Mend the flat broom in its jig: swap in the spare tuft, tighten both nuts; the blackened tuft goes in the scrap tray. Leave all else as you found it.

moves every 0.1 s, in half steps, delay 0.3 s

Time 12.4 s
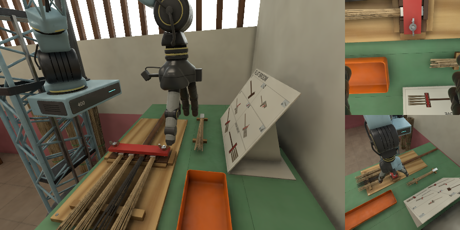C523 R504551362501600500531500595152t500408676i530590678m500590678r470590678e422404386

hold
B495500500
B482500500
B466500500
B454500500
B450500501
B453500501
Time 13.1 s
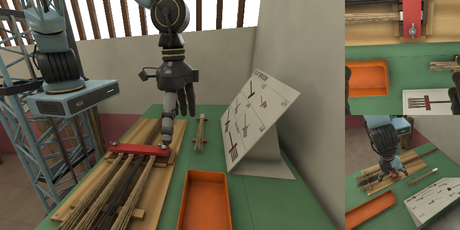C523 R497552364500600500531500595152t500408676i530590678m500590678r470590678e415404388

B462500501
B478500500
hold
hold
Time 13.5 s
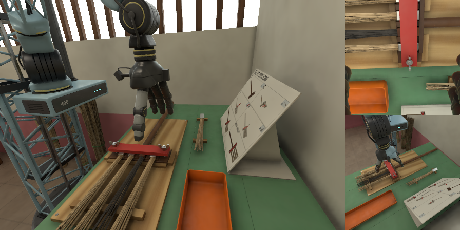C523 R479551370501600500531500595152t500408676i530590678m500590678r470590678e397404394

hold
hold
hold
R502500500500502500500
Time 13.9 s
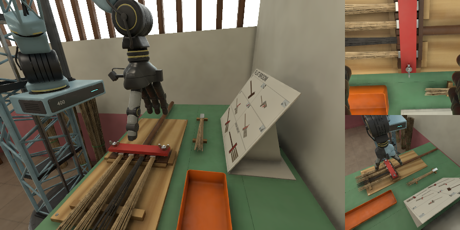C523 R477551370501600500531500595152t500408676i530590678m500590678r470590678e396404394

R500500500500510500500t500503500i500497500m500497500r500497500
R502502502500520500500t500507500i500493500m500493500r500493500
R504504502500530500500t500510500i500490500m500490500r500490500
R506504501500536500500t500510499i500490499m500490499r500490499
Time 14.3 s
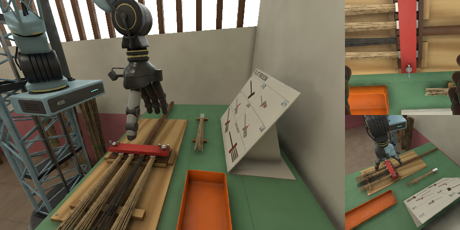C523 R477551370501600500533500594152t500408676i530589678m500589678r470589678e396404394

R506504501500540500500t500509499i500490499m500490499r500490499
R506504501500540500500t500507500i500490500m500490500r500490500
R504504502500542500500t500507500i500490500m500490500r500490500
R504504504500546500500t500507500i500489500m500489500r500489500
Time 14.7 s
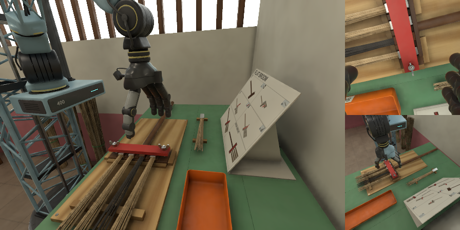C523 R479552371501600500555500583132t500421676i530576678m500576678r470576678e398404396

R506504503500548500500t500507500i500489500m500489500r500489500
R506504501500548500500t500508499i500489500m500489500r500489500
R506504501500548500500t500508499i500489500m500489500r500489500
R506504501500548500500t500509499i500489500m500489500r500489500
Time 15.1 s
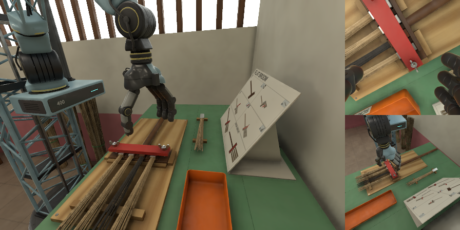C523 R480553371501600500579500561111t500429676i530563678m500563678r470563678e401404399

R506504501500550500500t500509500i500488500m500488500r500488500
R506506501500550500500t500510500i500488500m500488500r500488500
R506506503500550500500t500511500i500488500m500488500r500488500
R506506503500548500500t500510500i500489500m500489500r500489500
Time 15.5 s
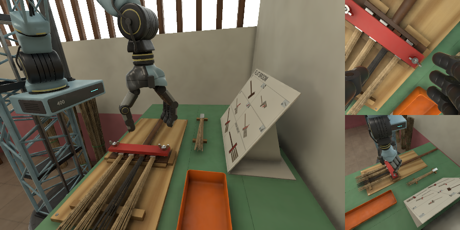C523 R481554371501600500596500529088t500438676i530549678m500549678r470549678e404404402

R506504503500548500500t500510500i500489500m500489500r500489500
R506504501500550500500t500511500i500495500m500495500r500495500
R506504501500550500500t500512500i500495500m500495500r500495500
R506506501500548500500t500512500i500496500m500496500r500496500
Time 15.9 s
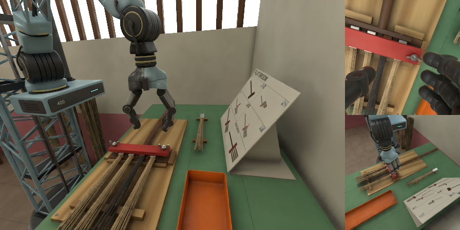C523 R482555372501600500600499493063t500449676i530536678m500536678r470536678e407404405

R506506501500546500500t500512500
R506504503500546502500t500502500
R504504504500546502500t500508498i500494499m500494499r500494499
R504504502500546500500t500502500i500499500m500499500r500499500
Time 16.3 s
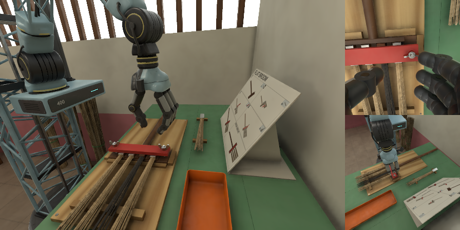C523 R484556372501600500591499459044t500462676i530530678m500530678r470530678e410405408

R506504501500544500500t500501500
R506504501500542500500t500507499i500498500m500498500r500498500
R506504501500542500500t500500501i500501500m500501500r500501500
R504504502500540500500t500500501
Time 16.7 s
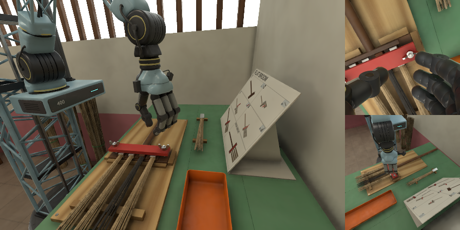C523 R485557373500600501572500431038t500466675i530528678m500528678r470528678e413406410

R504502502498538500500t500500501
R504504504498538500500t500501500
R504504502500536500500
R504504502500534500500
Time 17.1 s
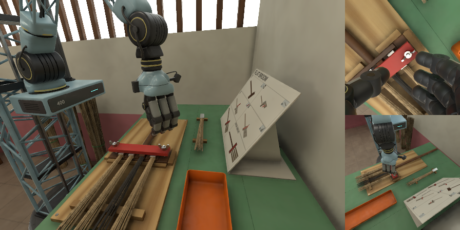C523 R486558373500600500549500413037t500468676i530528678m500528678r470528678e416406413

R504504500500532500500
R504502502500530500500
R502502502500528500500
R502502502500526500500
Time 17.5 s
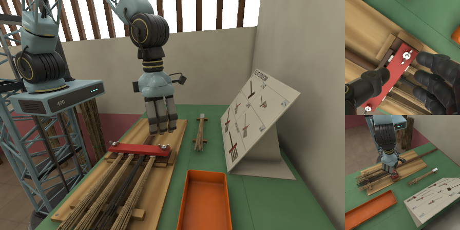C523 R487559373500600500526500403037t500469676i530528678m500528678r470528678e418407416

R502504502498522500500
R504502500498520500500
R502502500500518500500
R502500502500516500500
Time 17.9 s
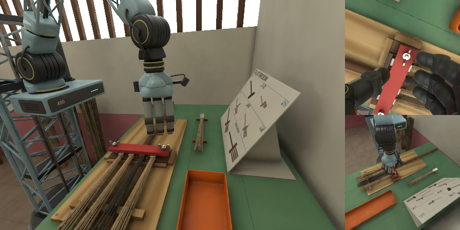C523 R487560374500600500507500400037t500469676i530528678m500528678r470528678e420407418

R500502502500512500500
R500500500500508500500
R500500498
hold
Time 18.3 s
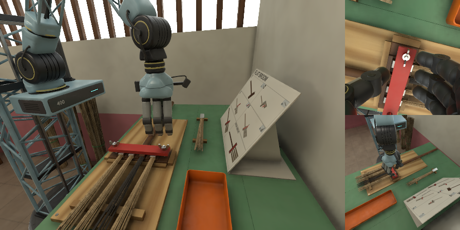C523 R488560374500600500495500400037t500469676i530528678m500528678r470528678e421408419

hold
hold
R502518498t500502500i500499500m500499500r500499500
R504538496500498500500t500505500i500495500m500495500r500495500
R505554492500492500500t500508500i500492500m500492500r500492500
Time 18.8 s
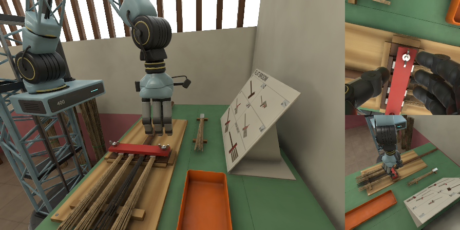C523 R488560374500600500494500400037t500469676i530528678m500528678r470528678e421408419

R505556492500484500500t500507500i500494500m500494500r500494500
R504550496500464500500t500506498i500498499m500498499r500498499e521524462
R502544498500444500500t500501500i500499500m500499500r500499500
R500530498500420498500t500503500i500497500m500497500r500497500
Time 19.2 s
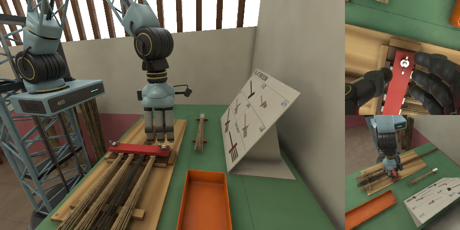C523 R489570372500600500500500400024t500475676i530522678m500522678r470522678e427413415

R500516500502402498500t500503501i500497501m500497501r500497501
R500504500502392498500t500501500i500501500m500501500r500501500
R500502498500390500500t500508497i500496499m500496499r500496499
R500500500500390500500t500510496i500495498m500494498r500495498
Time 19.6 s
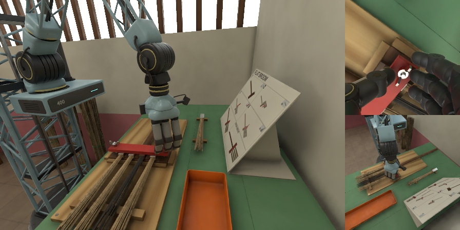C523 R489576372500600500551500414018t500478676i530520678m500520678r470520678e427416406

R500500500502388500500t500509497m500494499
R500500500502388500500t500509497i500497499m500494498r500497499
R500500500502390500500i500498500m500493498r500498500
R502500500502392500500t500508497i500497500m500493498r500497500
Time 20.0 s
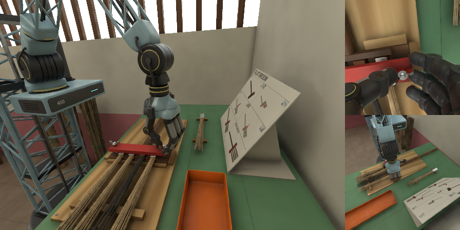C523 R489577372500600500597500477014t500482674i530516676m500519678r470516676e422416396

R502500500502392500500t500506498i500498500m500494498r500498500
R502500500502394498500t500505499i500499500m500495499r500499500e472514448
R502500502502394498500t500502500i500501501m500496500r500501501
R502500502502394500500t500502500i500502501m500498500r500502501
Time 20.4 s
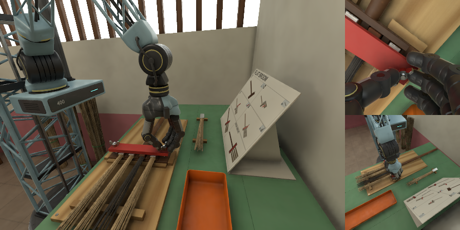C523 R489576372499600500585500553011t500484674i530513676m500518677r470513676e417418387

R502502502500394500500t500500501i500503501m500499499r500503501
R500502502500396500500
R500502502502398500500t500499500i500503501r500503501
R500502502502408500500m500500501e476526450
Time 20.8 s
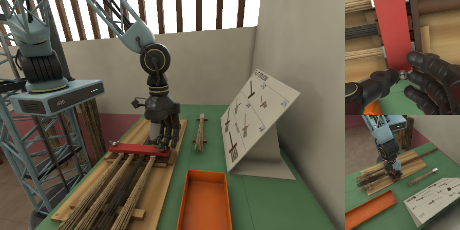C523 R489576372500600500524500597011t500482675i530515677m500517678r470515677e412422377

R500504500502424500500m500501501
R500496502500460500500
R500484502500508500500
R500474502500540500500
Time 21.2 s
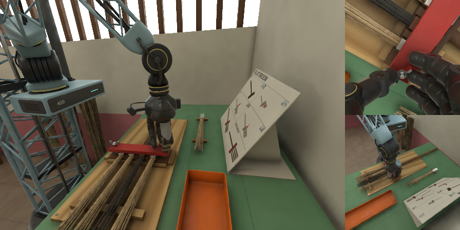C523 R489576372500600500459500591014t500481676i530517678m500518678r470517678e407426368

R500472500500552500500t500500501
R500478500500542500500
R500488500500522500500
hold
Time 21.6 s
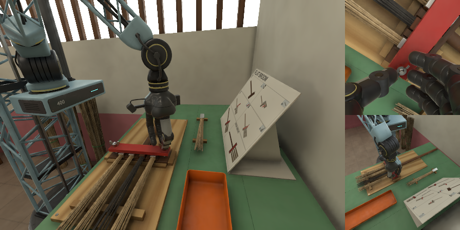C523 R489572372500600500476500597014t500481676i530517678m500518678r470517678e406423371

Rt500500499
hold
R496500498500508500500
R487500491500530500500
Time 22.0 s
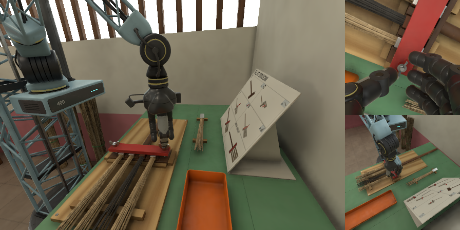C523 R489571372500600500485500599014t500480676i530517678m500518678r470517678e406421373

R476498482500556500500
R464498473500584500500
R457498467500604500500
R455498464500612500500
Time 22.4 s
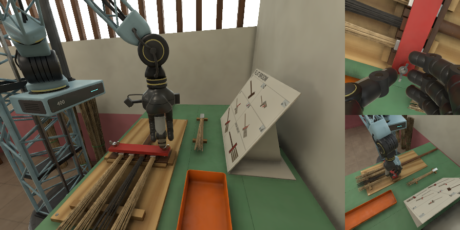C523 R487571370500600500506500600014t500480675i530517678m500518678r470517678e406419375

R455498464498612502500
R453498464500612502500
R455498466500612500500
R455500464498612500500
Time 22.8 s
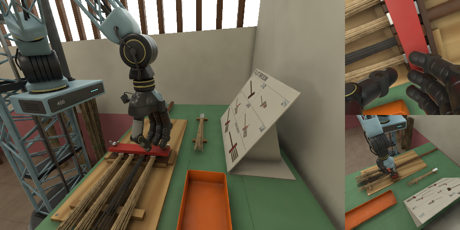C523 R478570363500600500574500567014t500480675i530517678m500518678r470517678e405414383

R459512467498600502500
R472538480500568502500
R485558489500536500500
R494558497500514500500
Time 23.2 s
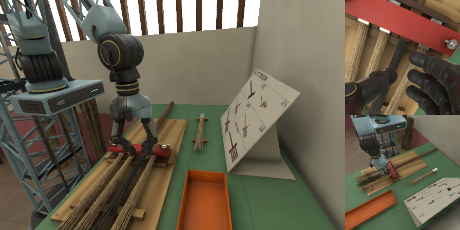C523 R468571356500600500600500494014t500480675i530517678m500518678r470517678e406411389

R498542500
R498520500
hold
R500504500
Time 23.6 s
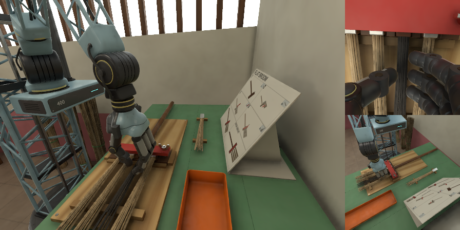C523 R466582355500600500597500478014t500480675i530517678m500518678r470518678e411416385

Rt500501500
hold
Rt500501501
R498504496r500499500
R494504480
R493504464500498500500
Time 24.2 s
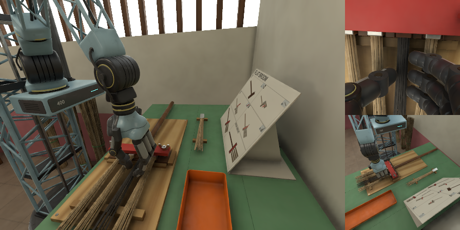C523 R466582354500600500598500478015t500480676i530517678m500518678r470518678e412416386

R490504453
R489504447500496500500t500502499
R487504445m500499500
R487504445498496502500
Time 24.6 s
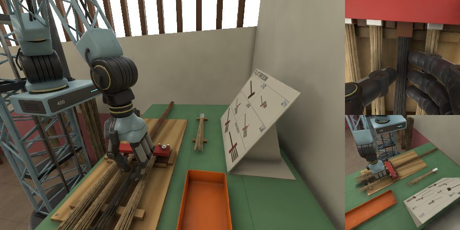C523 R465582349500600500598500479015t500479677i530518678m500518678r470518678e411417383

R489504445494496502500i500499500
R489502447
R490502453494498501500t500502499r500500501
R491502463494498501500
